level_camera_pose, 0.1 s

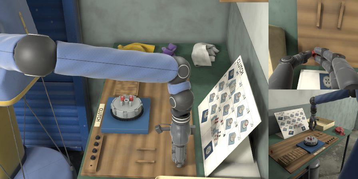R 132 962 986, 0 100 0, 8 0 100, 5, tips 0 -15 176, 15 12 177, -15 13 178. Base. Camera 1805, -2 56 83, 100 3 0
R533741496500600500508500600005t500500500i500500500m500500500 B500500500

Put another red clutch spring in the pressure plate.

R532733498500600500508500600000t500505498i500498499m500495499
